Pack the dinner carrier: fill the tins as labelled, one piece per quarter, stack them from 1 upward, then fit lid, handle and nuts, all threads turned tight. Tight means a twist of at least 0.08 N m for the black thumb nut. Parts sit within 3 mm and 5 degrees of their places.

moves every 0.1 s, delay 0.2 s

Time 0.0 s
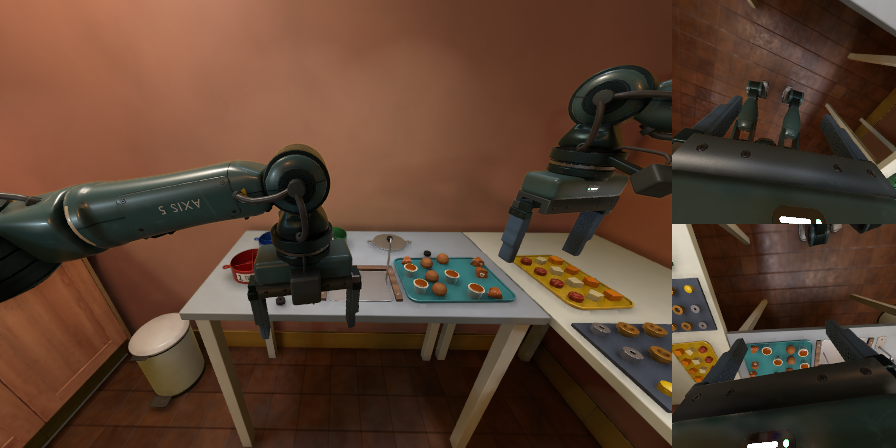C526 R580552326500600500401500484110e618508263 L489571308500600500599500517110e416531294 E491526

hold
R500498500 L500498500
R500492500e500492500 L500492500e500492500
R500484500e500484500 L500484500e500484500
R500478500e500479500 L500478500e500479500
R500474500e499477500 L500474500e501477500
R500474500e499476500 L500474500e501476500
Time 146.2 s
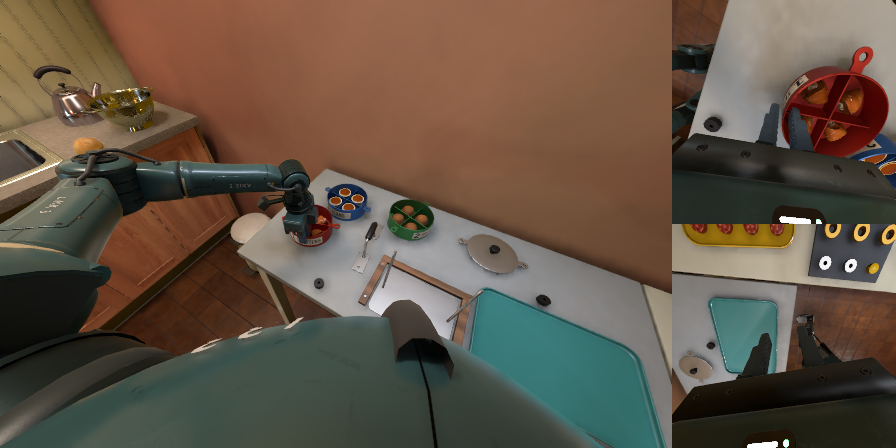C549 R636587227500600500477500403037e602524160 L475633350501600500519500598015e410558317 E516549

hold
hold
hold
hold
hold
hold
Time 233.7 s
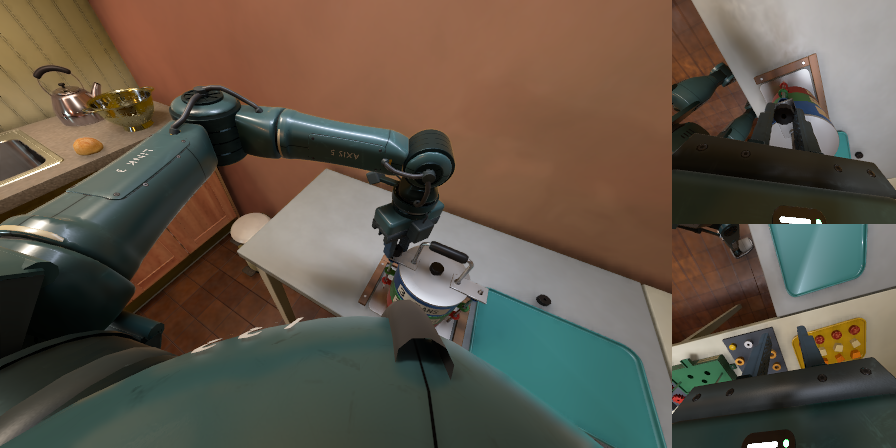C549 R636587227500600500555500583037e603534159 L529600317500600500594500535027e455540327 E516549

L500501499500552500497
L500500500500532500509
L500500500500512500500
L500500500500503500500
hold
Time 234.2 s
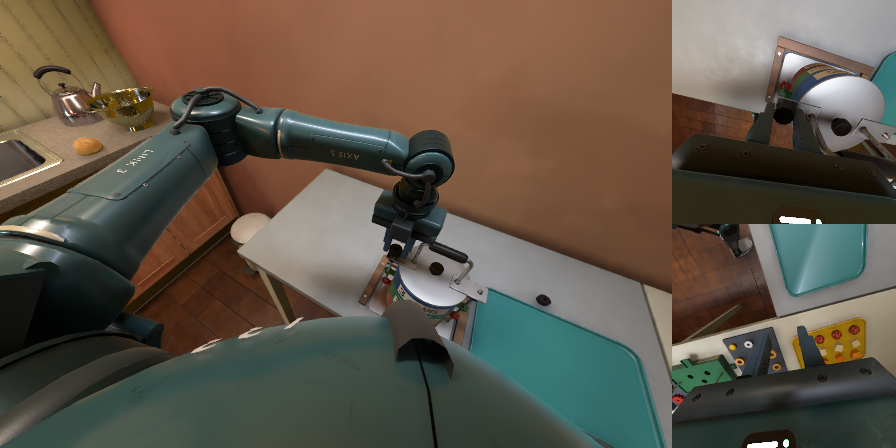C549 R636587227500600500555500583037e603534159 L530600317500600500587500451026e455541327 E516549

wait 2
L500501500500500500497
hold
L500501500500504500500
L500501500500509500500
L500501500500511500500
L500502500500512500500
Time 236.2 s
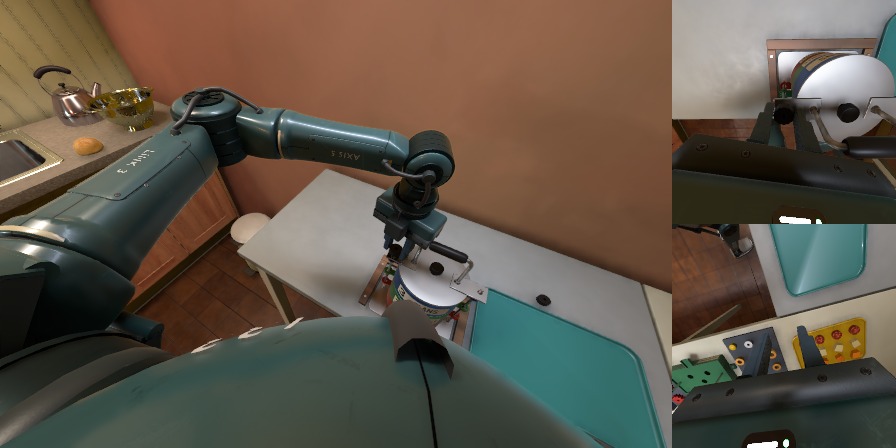C549 R636587227500600500555500583037e603534159 L530600317500600500571500430032e455541327 E516549

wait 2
R499506510500496500500 L500491500
R498513522500492500500 L500482500
R497520535499488500500 L500473501
R497525544500485500500 L500468500
R496527547500484500500e533507537 L500466500
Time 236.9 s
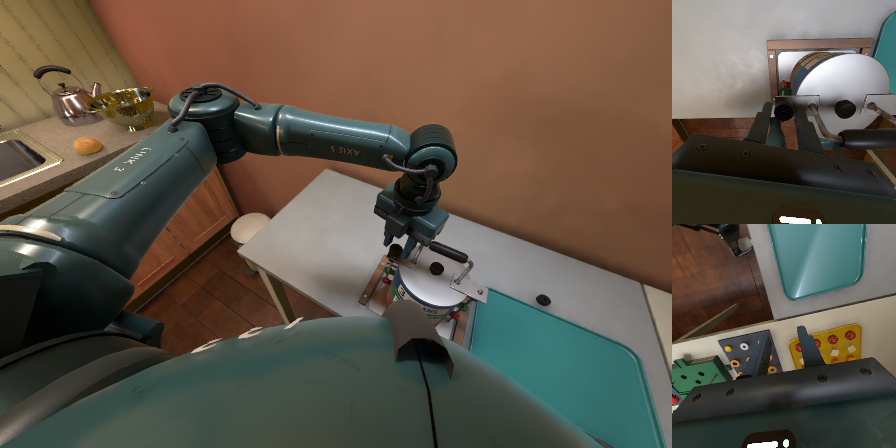C549 R636589231500600500550500586037e607534162 L530597317500600500571500429032e455539327 E516549

R495527548500484500500e532510542 L499466501500499500500
R496527548500483500500 L489471502500493500500
R496527548500483500500 L476478504500487500500
R495527548500484500500 L462490507500483500500
R495527548501484500500 L452500508499482501500
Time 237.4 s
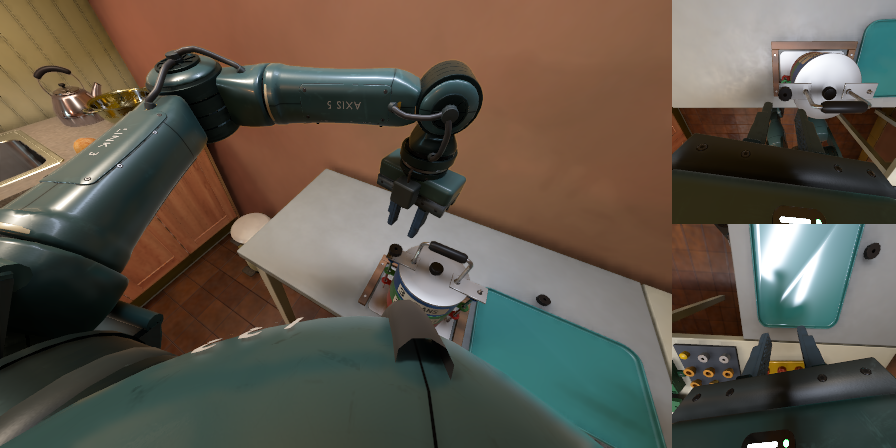C549 R634604256499600499523501597037e624537183 L528580317501600501574500432032e453530327 E516549

R496527548501483500500 L448506508499481501500e447500496
R496527547500483499500 L448507508500481500500
R497528548500483499500 L447506509500481500500
R497527548501484500500e502511552 L447506509500481501500
R496527548501484500500 L447507509499481501500
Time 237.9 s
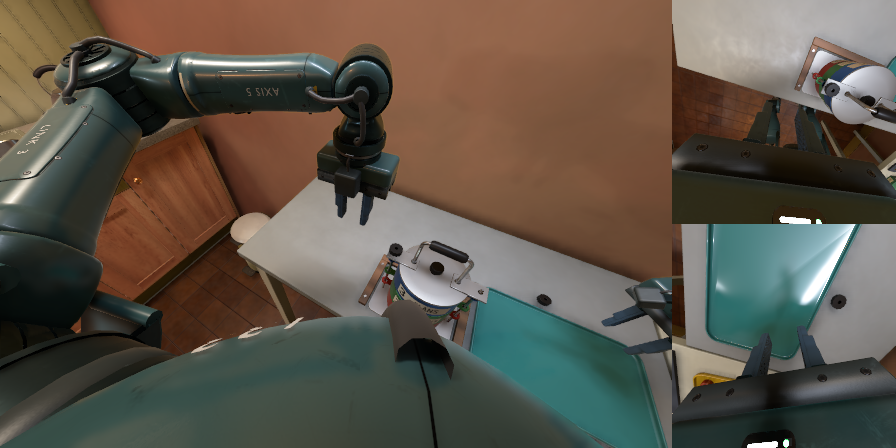C549 R631620285500600498489501599037e633545216 L500579321501600501593500464032e422530324 E516549

R497527545501484499500 L448507508499482500500
R498528532500487500500 L447506508500481500500
R499524517500490500500 L447506508500481501500
R500514505 L448506508500482501500
L448506508500481501500
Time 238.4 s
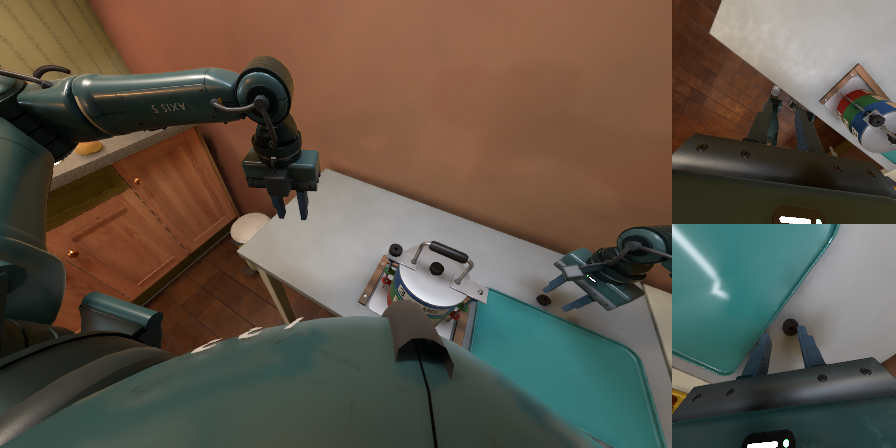C549 R630633305499600498464501593037e631551236 L475582325501600500600499495032e401533313 E516549

R501500500 L447506509500481500500
L450506509500482500500
L459505507500485500500
L471503505500490501500
L484502503500494501500
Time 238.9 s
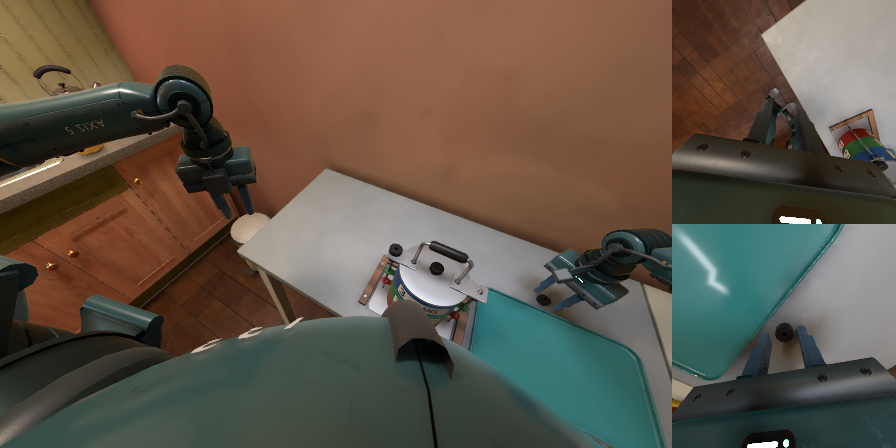C549 R630637307500600499460501592037e630552238 L444586330501600500595499532032e379538291 E516549

hold
L500500500
hold
R500501500
R501508500 L500500500
R501514500
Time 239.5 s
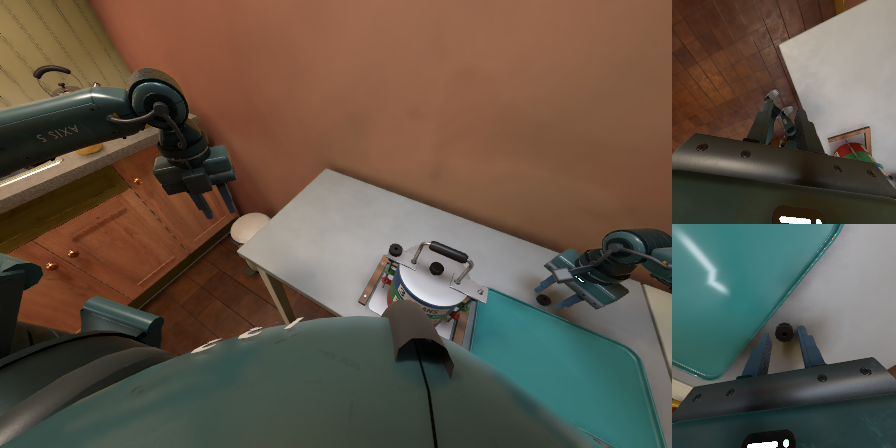C549 R630637307500600499460501592037e630552238 L438586331500600500592500539032e377539288 E516549

R500511500
R500504501500500499500
hold
R500500500500500500496
hold
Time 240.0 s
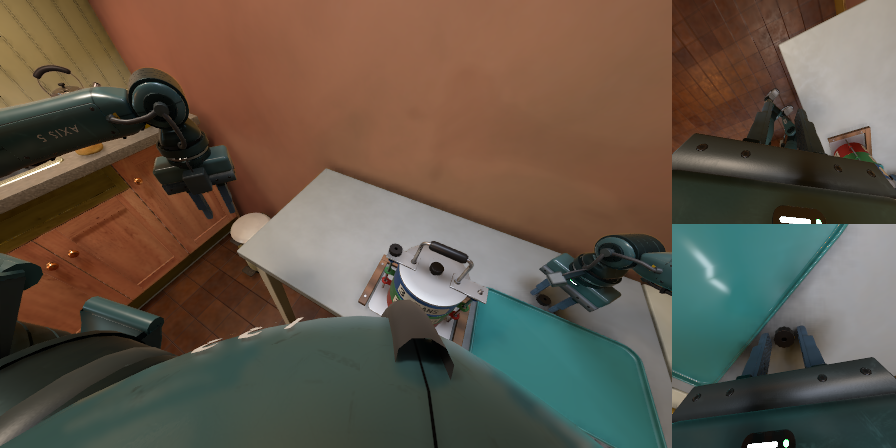C549 R630641307500600499460501592037e629554240 L438586331500600500592500539032e377539288 E516549

R500500500500500500496
hold
R500500500500500500496
hold
R500500500500500500496
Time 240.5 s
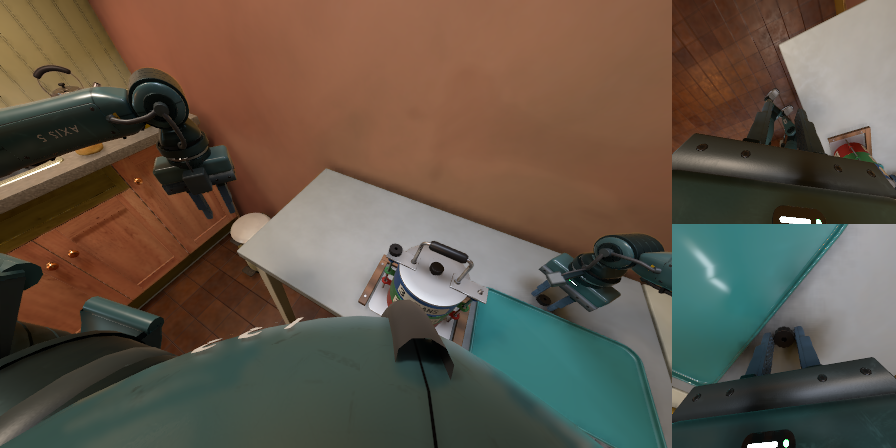C549 R630641307500600499460501592030e629554240 L438586331500600500592500539032e377539288 E516549

hold
R500500500500500500496
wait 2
R500490500
R499480499500499500500
R492471498500494500500
R483467497499489500500
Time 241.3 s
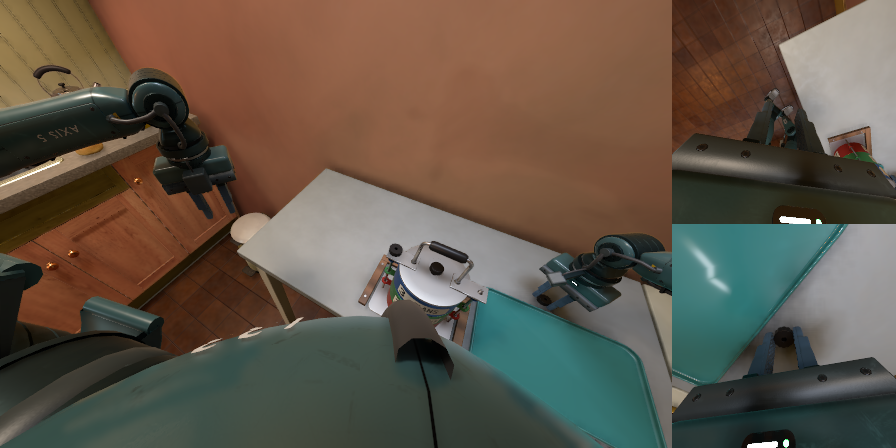C549 R630640307500600499460501592026e630553239 L438586331500600500592500539032e377539288 E516549

R473465496500486500500
R465465494500485500500
R462465492500484500500
R461465492499484501500
R461466493499484501500
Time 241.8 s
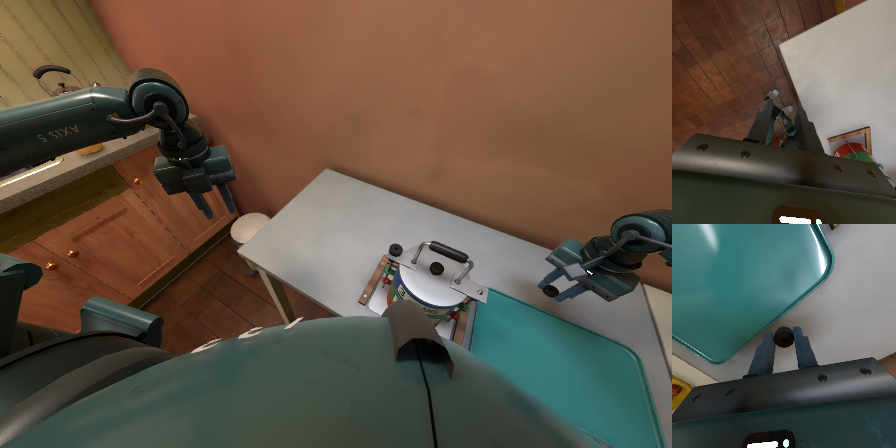C549 R619622305501600499443501582026e632548234 L438586331500600500592500539032e377539288 E516549

R461466493500484500500
R460466493500484500500
R460465493499484501500e499488511
R461466493499484501500
R462466493500484501500
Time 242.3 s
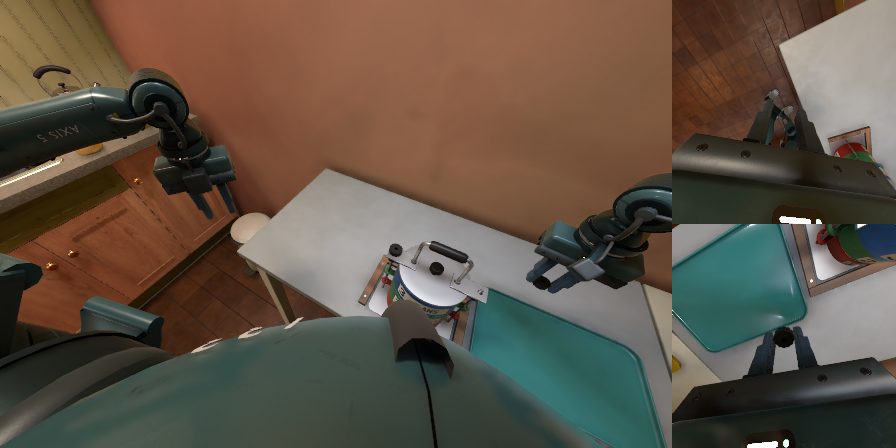C549 R598604301501600500421501562026e632543234 L438586331500600500592500539032e377539288 E516549

R462466493500484500500
R462469492500484500500
R460483492500484500500
R463500493499485501500
R475514496499488501500
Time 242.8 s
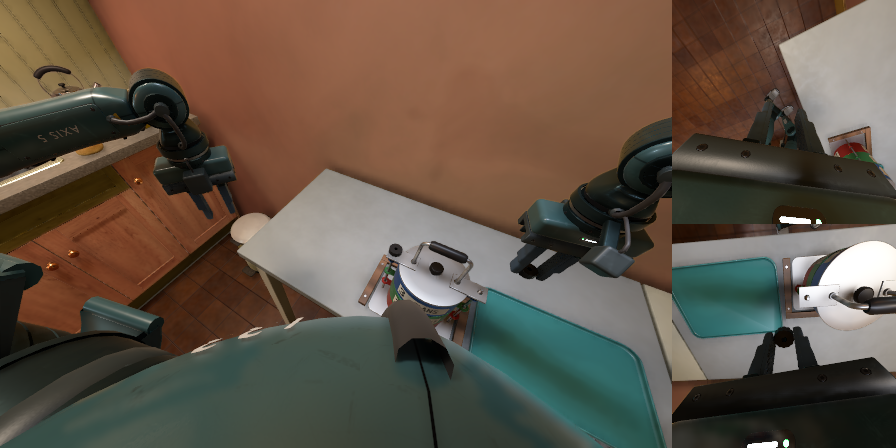C549 R577585297501600500406501535026e629537244 L438587331500600500592500539032e377539288 E516549

R489521498500488501500
R497515499500472501500e499503501
R500505500500455500500
R500500501501447500500
R500500500500449500500
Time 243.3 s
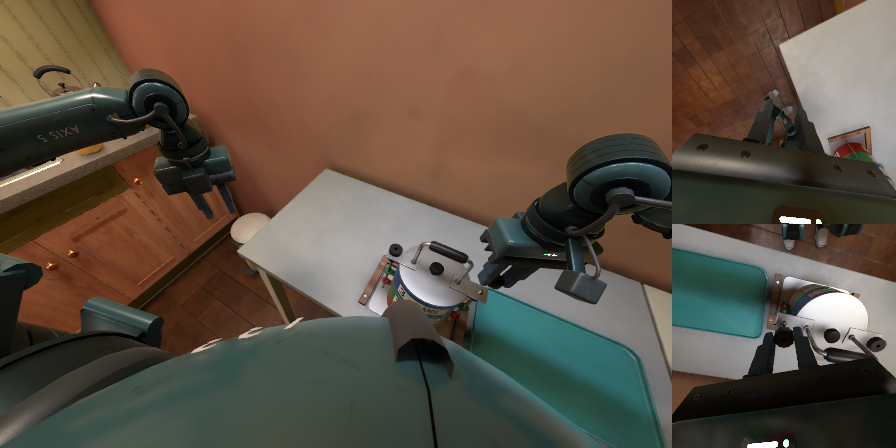C549 R566590295500600499400500502026e627539251 L438586331500600500592500539032e377539288 E516549

R501500500500467500500
R500500500500488500500
R500500500
hold
R500500500500500500500
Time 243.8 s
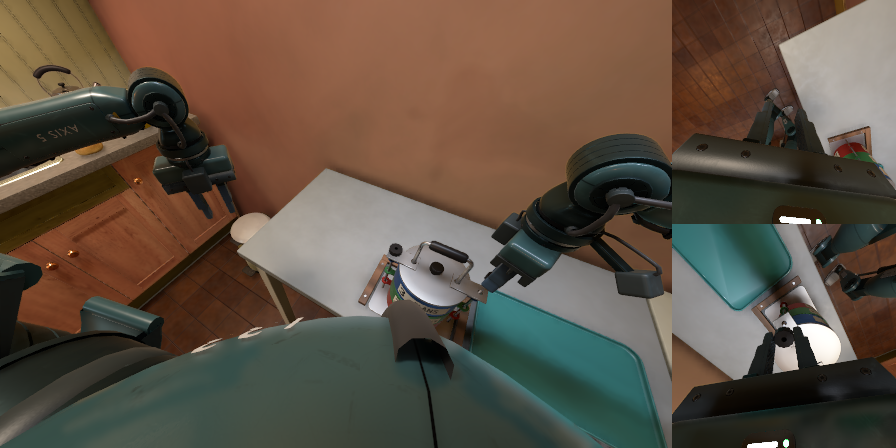C549 R566590295500600500421500438026e627539251 L438586331500600500592500539032e377539288 E516549

R500504500500498500500
R500508500500496500500
R500510500500496500500
R499510500500496500500
R500510500500496500500
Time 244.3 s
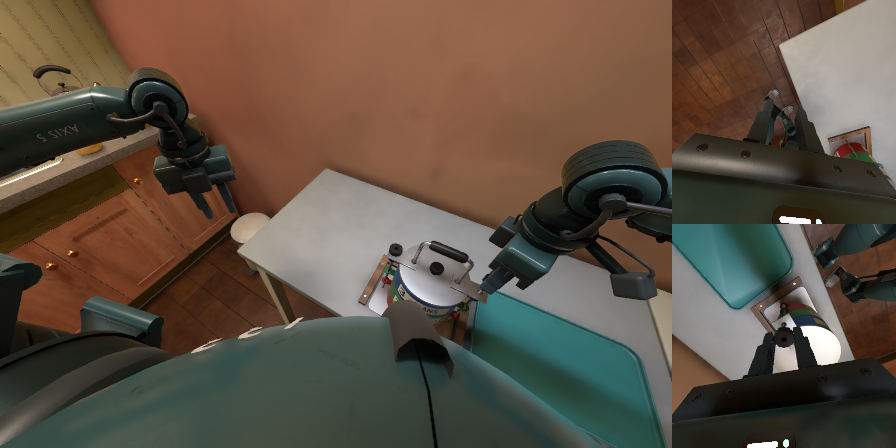C549 R566593295501600499424500435026e627540251 L438586331500600500592500539032e377539288 E516549

R500509500500496500500
R500508500500497500500
R500506500501497500500
R500505500
R500504500500499500500
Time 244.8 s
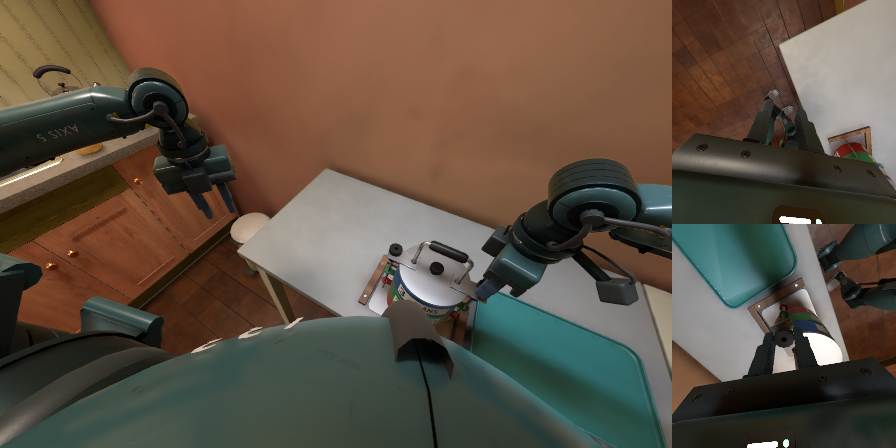C549 R566597295501600500428500430026e627542251 L438586331500600500592500539032e377539288 E516549

hold
hold
hold
hold
hold
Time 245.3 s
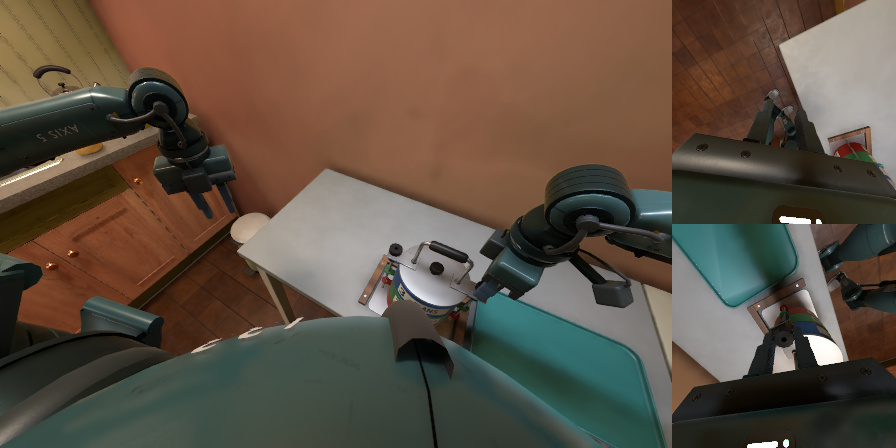C549 R566599295501600500429501429026e627543251 L438586331500600500592500539032e377539288 E516549

R500501500500523500500e499498501
R500501501500546500500
R500501501500555500500
R500501501500554500500
R500501501500555500500e501498500
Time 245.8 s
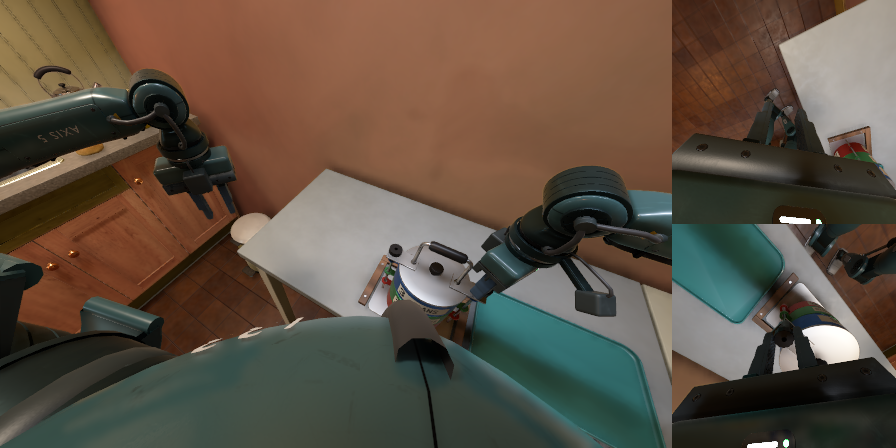C549 R566599295501600500406501465026e627543251 L438587331500600500592500539032e377539288 E516549

R500501501500556500500 Le500498499
R500501500500556500500
R500501500501555500500
R500501500500556500500
R500501500500556501500
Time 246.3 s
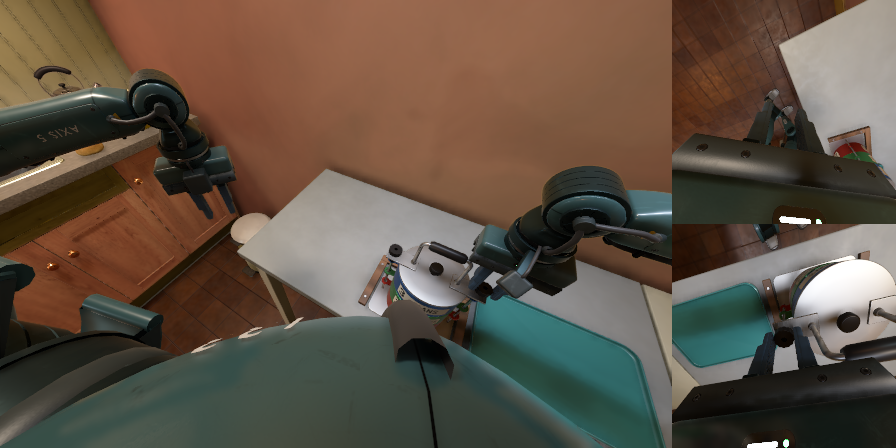C549 R566599295501600500422501562026e627543251 L438587331500600500592500539032e377538288 E516549

R500501500501556500500
R500501500501555500500
R501501500501555500500
R500501500501556500500e501499499
R500501500501556500500
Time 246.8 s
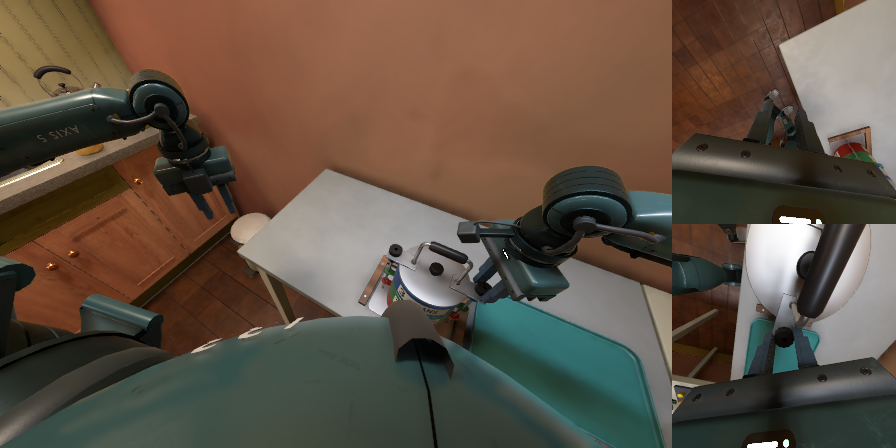C549 R566599295501600500513500599026e627544251 L438587331500600500592500539032e377538288 E516549

R500501500501556500500
R500501500501556500500
R500501500501555500500
R500501500500555500500
R500501500500556500500e500499500
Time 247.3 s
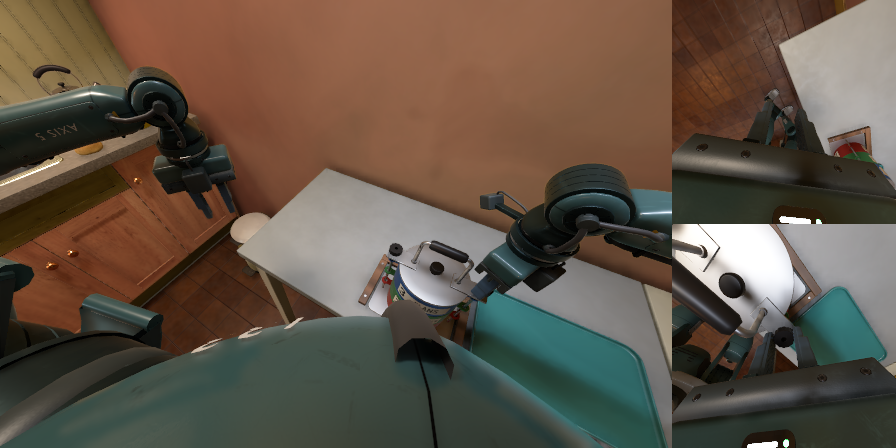C549 R566599295501600500595500531026e627545251 L438586331500600500592500539032e377538288 E516549

R500501500500555500500
R500501500500555500500
R500501500500556500500
R500501500500556500500
R500501500500555500500e499500501
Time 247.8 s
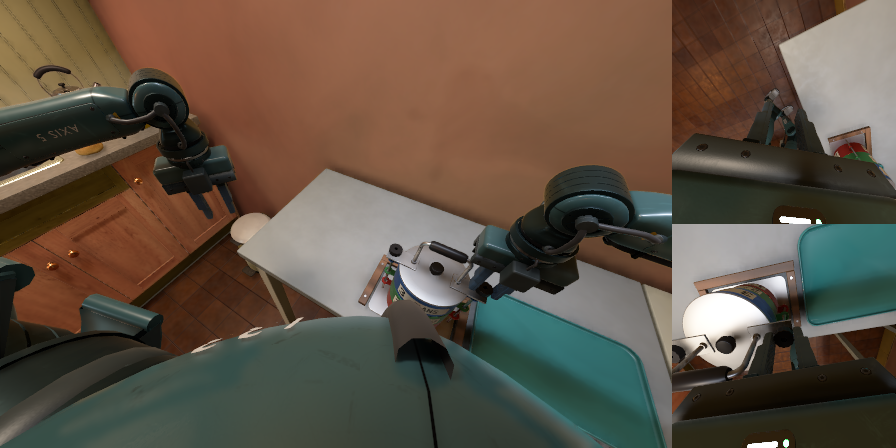C549 R566599295500600500582499442026e627545251 L438586331500600500592500539032e377538288 E516549

R499501500500555500500
R499501500500556500500
R500501500500553500500
R500501500500537500500
R500501500500519500510
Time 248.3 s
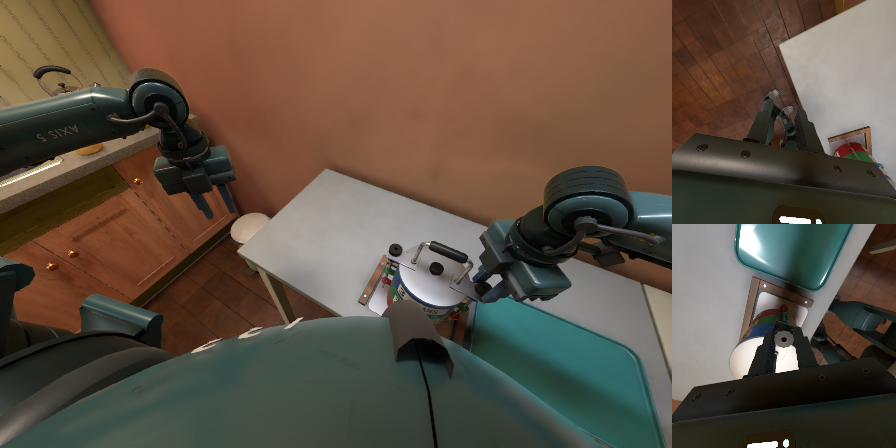C549 R566599295501600500493500400026e627546251 L438587331500600500592500539032e377538288 E516549

R500501500500507500506
R500500501500498500500
R500500500500477500500e499497501
R500500500500456500500
R500500500500447500500
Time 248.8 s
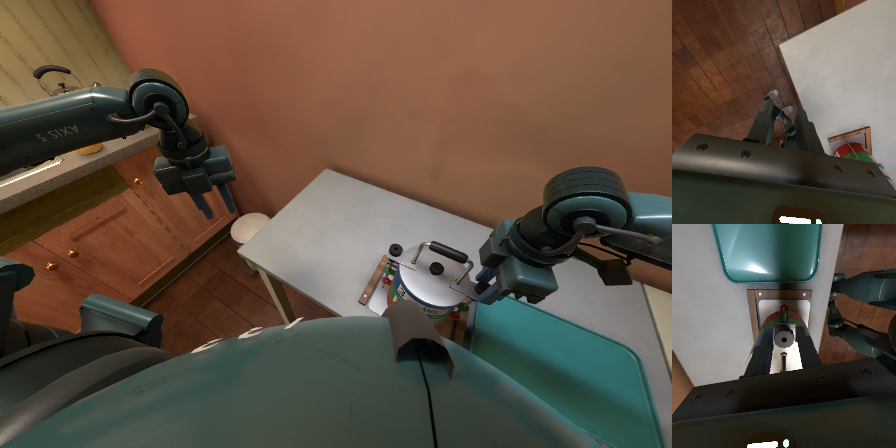C549 R566599295501600500473500404032e627547251 L438587331500600500592500539032e377538288 E516549

R500500500500445500500
R500499500500445500500e499497501
R500500500500444499500
R500500500500444500500
R500500500500445500500
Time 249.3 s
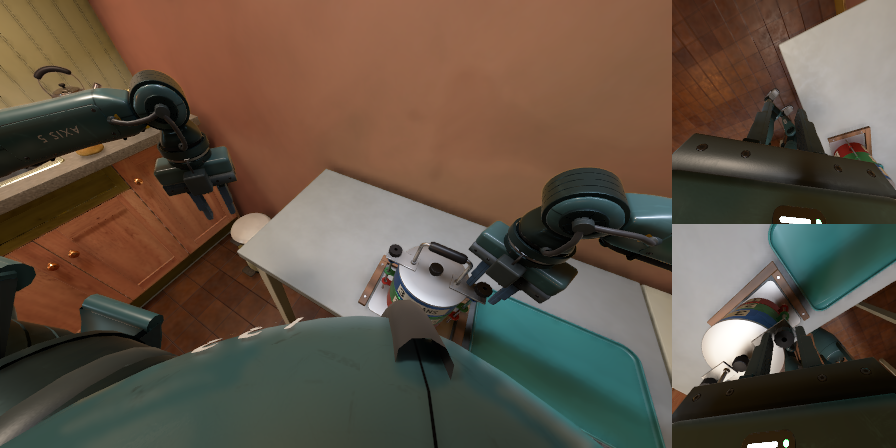C549 R566600295501600500565499424032e627547251 L438587331500600500592500539032e377538288 E516549

R500499500500444500500e501495500
R500500500500444500500
R500500500500445500500
R500500500500445500500
R500500500500445500500
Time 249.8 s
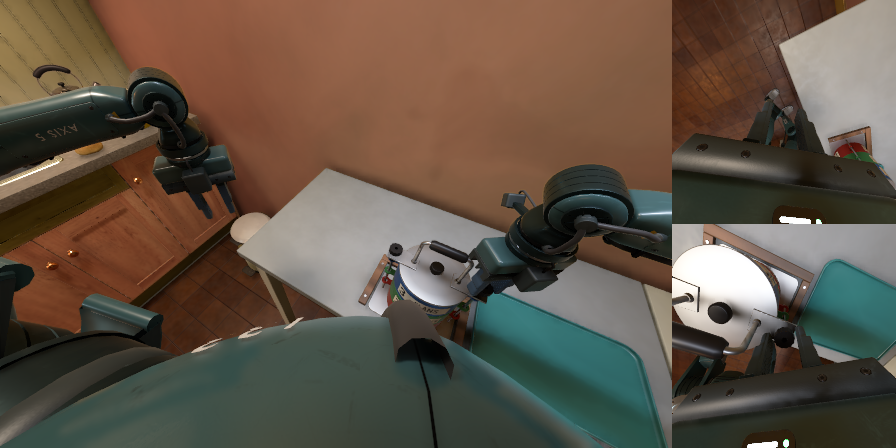C549 R566599295501600500598499518032e627544251 L438586331500600500592500539032e377538288 E516549

R500500500500445500500
R500500500500444500500e500496500
R500500500500444500500
R500500500500445500500
R500500500500445500500
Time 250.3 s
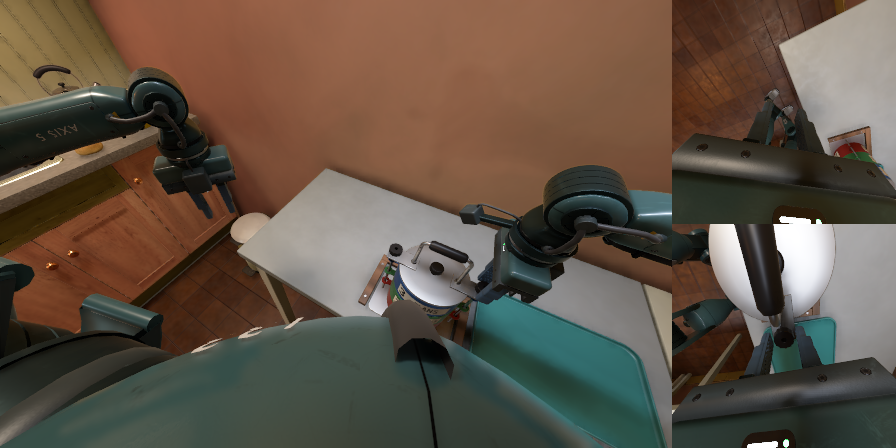C549 R566599295501600500536500593032e627544251 L438586331500600500592500539032e377538288 E516549

R501500500500444500500
R500500499500444499500
R500500500500445499500e500496501
R500500500500444500500
R500499500499444500500
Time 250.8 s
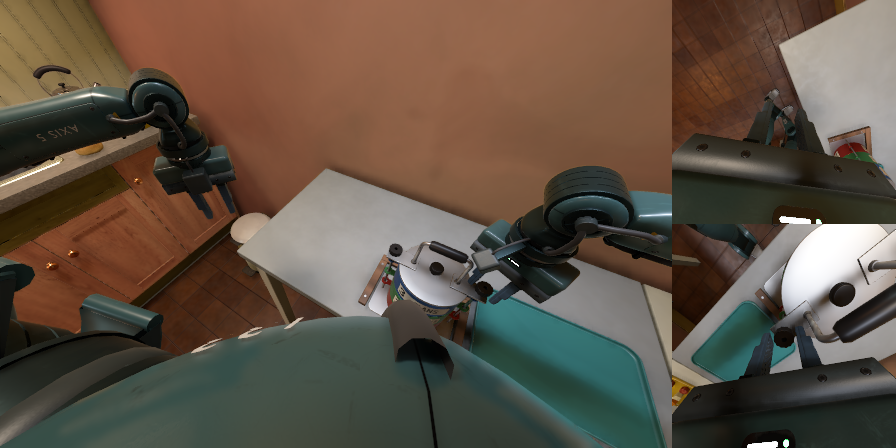C549 R566599295501600500439501579032e627544251 L438586331500600500592500539032e377538288 E516549

R500500500499444500500
R500500500500445500500
R500500500500444500500e500498500
R500499500500445500500
R500500500500447500500
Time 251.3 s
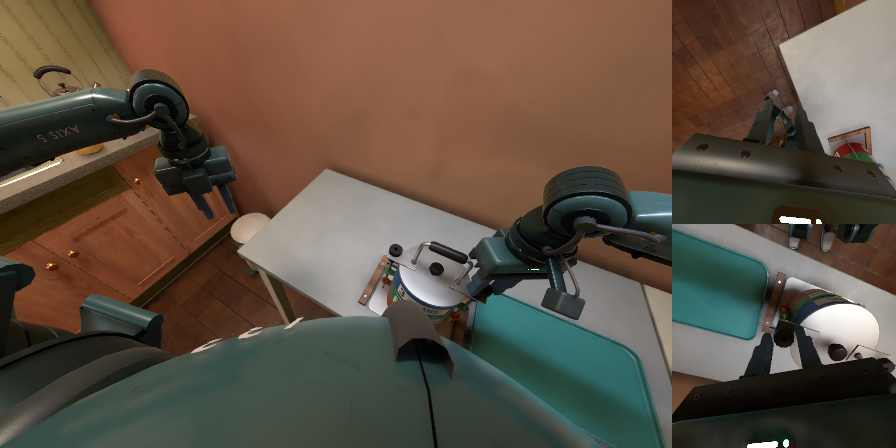C549 R566599295501600500401501489032e627544251 L438587331500600500592500539032e377538288 E516549

R500500500500463500500
R500500500500481500500
R500500500500493500500
hold
hold
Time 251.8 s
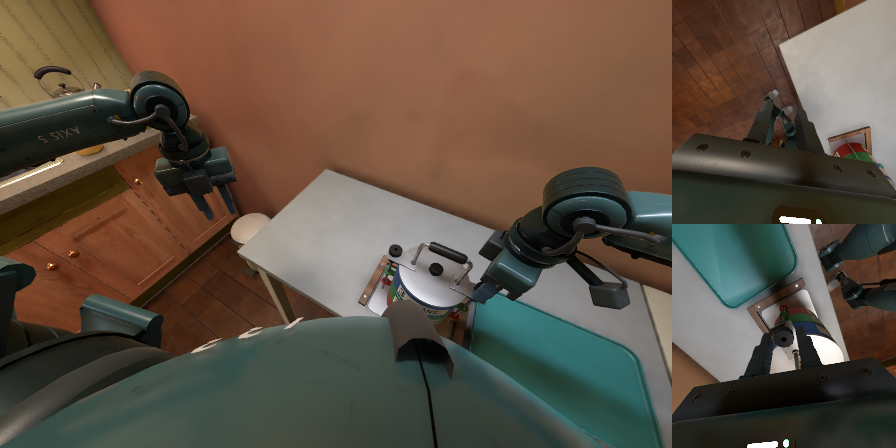C549 R566600295501600500429500430032e627544251 L438587331500600500592500539032e377538288 E516549

R500500500500500500496
hold
R500500500500500500496
hold
hold
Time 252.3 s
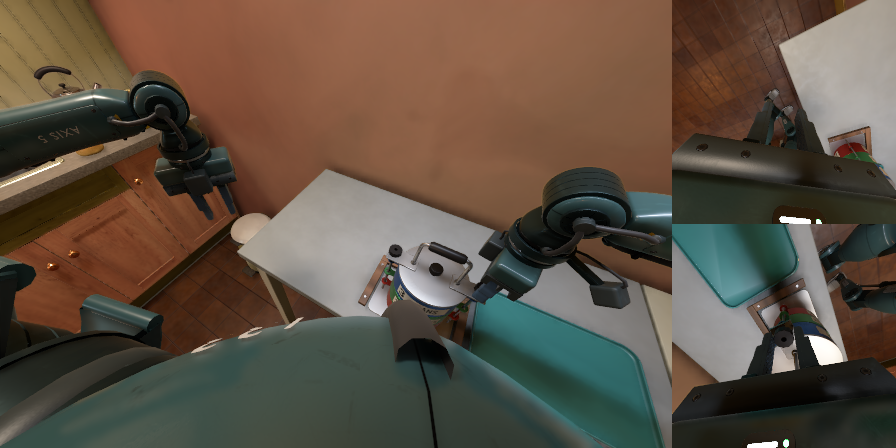C549 R566600295501600500430500429027e627544251 L438587331500600500592500539032e377538288 E516549

hold
R500500500500523500497
R500500500500546500497e499498501
R500500500500555500497
R500500500500555500500
R500500500500555500500
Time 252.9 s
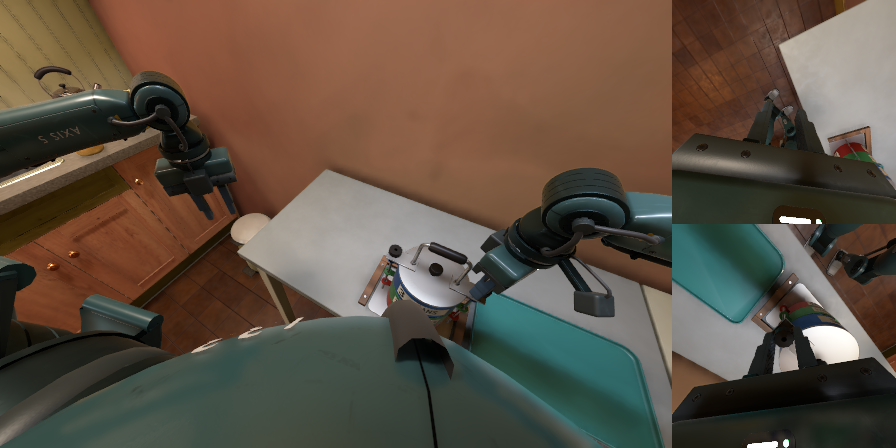C549 R566600295501600500406501465027e627544251 L438587331500600500592500539032e377538288 E516549

R500500500500556500500e499499501
R501500500500556500500
R501500500500556500500
R501500500500556500500
R501500500500556500500
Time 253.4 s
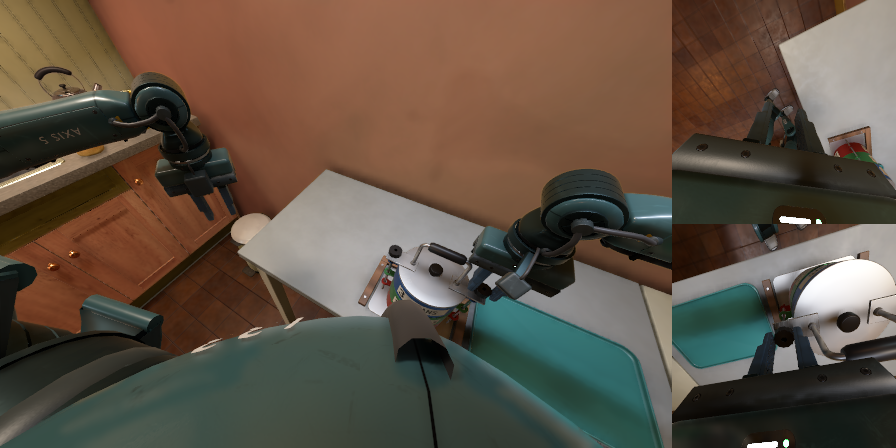C549 R566600295501600500421501562027e627544251 L438588331500600500592500539032e377538288 E516549

R501500500500555500500e500499500
R501500500500556500500
R501500500500556500500
R501500500500556500500
R501500500500556500500e500498500
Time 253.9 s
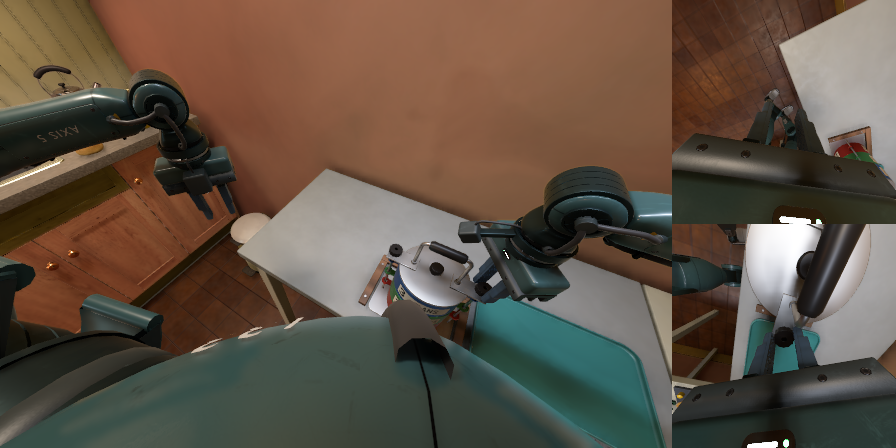C549 R566599295501600500513500599027e627544251 L438587331500600500592500539032e377538288 E516549

R501500499500556500500
R500500499500556500500
R500500499500556500500
R500500499500555500500
R500500499500556500500
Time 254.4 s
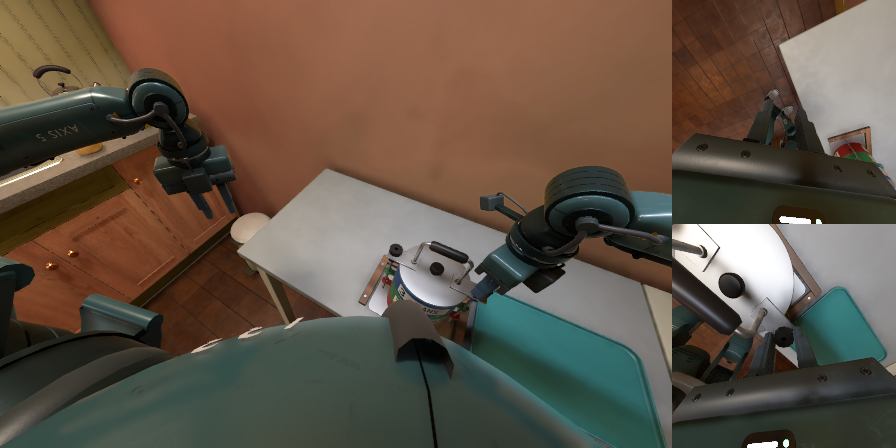C549 R566599295501600500592499540027e627544251 L438586331500600500592500539032e377538288 E516549

R500500499500556500500e500500500
R500500500500556500500
R500500500500556500500
R500500500500555500500e500500500
R500500500500556500500
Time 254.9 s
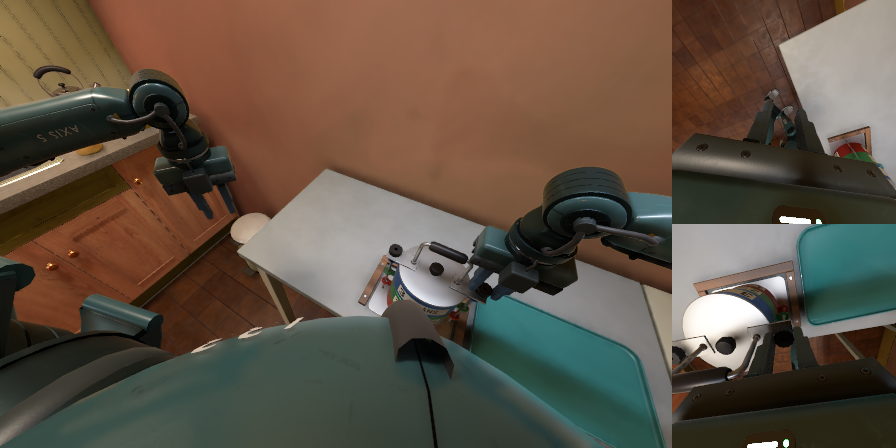C549 R566599295501600500582499442027e627546251 L438587331500600500592500539032e377538288 E516549

R500500500500556500500
R500500500500556500500
R500500500500552500500e501498500
R500500500500536500500
R500500500500519500506
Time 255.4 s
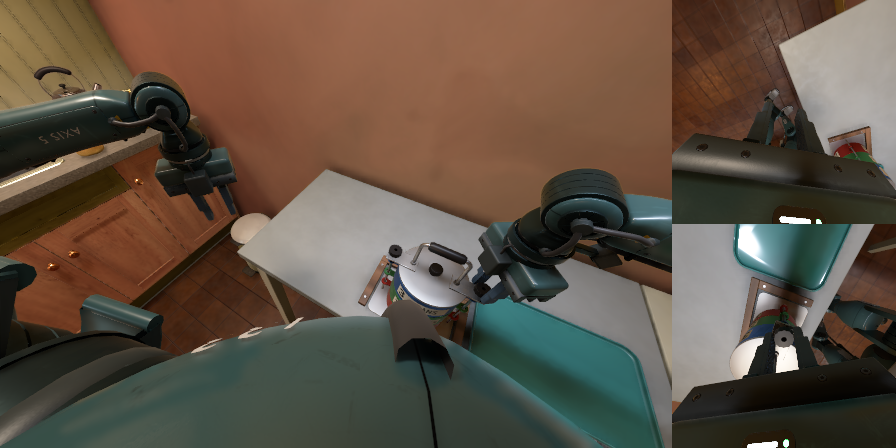C549 R566600295501600500493500400027e626547251 L438587331500600500592500539032e377538288 E516549

R500500500500507500500
hold
hold
hold
hold
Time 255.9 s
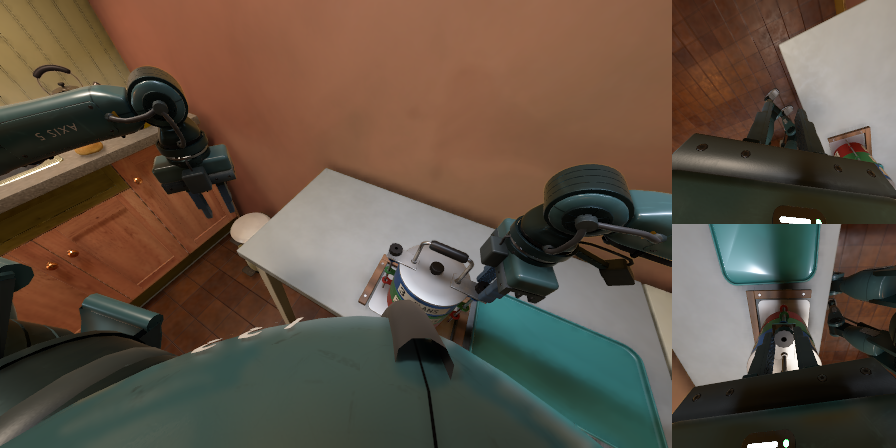C549 R566599295501600499467500406028e627545251 L438586331500600500592500539032e377538288 E516549

R500500500500496500500
R500500500500477500500
R500500500500457500500
R500500500500447500500
R500500500500445500500
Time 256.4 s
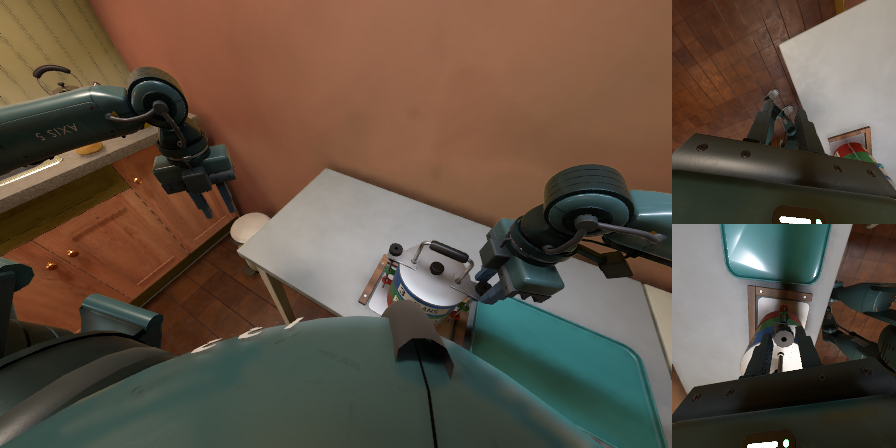C549 R566599295501600500489500401033e627545251 L438586331500600500592500539032e377538288 E516549

R500500500500444500500e500497500
R500500500500444500500
R500500500500444500500
R500500500500445500500
R500500500500444500500
